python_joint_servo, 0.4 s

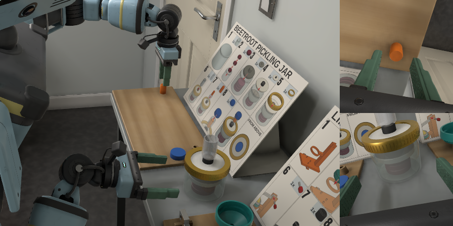R joints 34 9 -52 132 -52 -73 -133, 459 -59 56, 98 -1 -17, -2 -100 -1, 110. L joints 123 57 -94 82 -88 89 -155, 567 417 62, 0 0 -100, 0 100 0, 42. Torso joints 372. Base. Camera 228 -792 690, 25 82 -52, 97 -25 8
right.servo_j([0.589, 0.153, -0.914, 2.295, -0.909, -1.271, -2.322])
right.gripper.move(0.110)
left.servo_j([2.142, 1.000, -1.633, 1.425, -1.539, 1.561, -2.713])
left.gripper.move(0.042)
torso.move(0.372)
base.move(0.000, 0.000, 0.000)

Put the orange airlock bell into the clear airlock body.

left.servo_j([2.112, 1.000, -1.637, 1.425, -1.551, 1.528, -2.713])
